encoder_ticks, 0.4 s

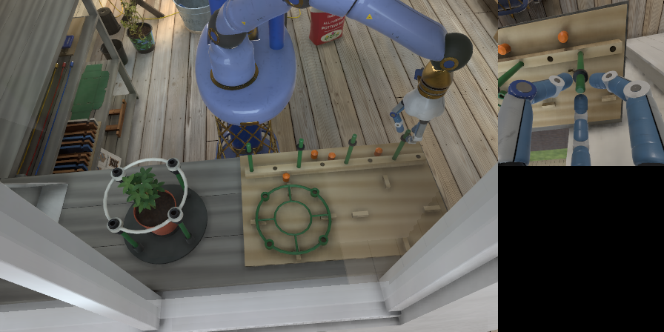R joints -39 44 25 72 -19 68 14, 392 454 165, 0 0 -100, 63 77 0, 24, tips 0 -20 146, 18 10 146, -17 10 146. Torso joints 578. Base. Camera 920 60 887, -54 -3 -84, 5 100 -7
1599,2549,2332,2869,1836,2818,2212,24,0,-20,146,18,10,146,-17,10,146,578,0,0,2048

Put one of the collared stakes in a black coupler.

1598,2555,2330,2877,1833,2803,2215,14,0,-14,147,13,7,147,-12,7,147,578,0,0,2048
